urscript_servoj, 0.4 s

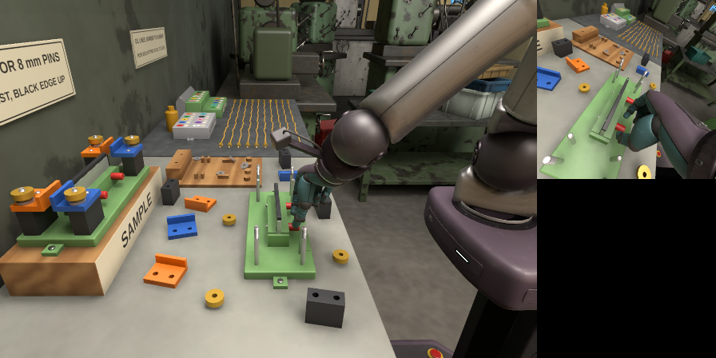R joints -63 23 -51 124 -33 43 135, 433 -11 65, 26 0 -97, -1 -100 0, 16, tips 15 25 124, 15 69 125, 6 43 74, -10 40 66, -22 39 59. Torso joints 625. Base. Camera 502 531 408, -3 -90 -44, -100 2 1
servoj([-1.0986, 0.4000, -0.8888, 2.1631, -0.5739, 0.7514, 2.3577])
rq_move(213)
set_thumb([0.015, 0.025, 0.124])
set_index([0.015, 0.069, 0.125])
set_middle([0.006, 0.043, 0.074])
set_ring([-0.010, 0.040, 0.066])
set_little([-0.022, 0.039, 0.059])
set_torso([0.625])
set_base([0.000, 0.000, 0.0000])

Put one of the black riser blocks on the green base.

servoj([-1.1502, 0.2985, -0.9271, 2.1426, -0.6105, 0.8586, 2.3353])
set_middle([0.006, 0.044, 0.074])
set_little([-0.021, 0.039, 0.060])
